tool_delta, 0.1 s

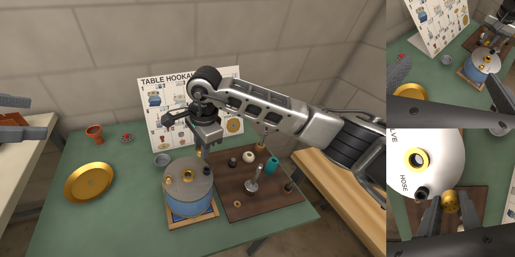R 23 383 318, 0 100 0, -46 0 89, 26. L -290 193 237, 58 57 58, 71 0 -71, 110. Base. Head 0 43. Camera 558, 0 68 73, 100 0 0

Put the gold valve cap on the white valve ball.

R547490487501501488474 L500500500 B500500500 E499500
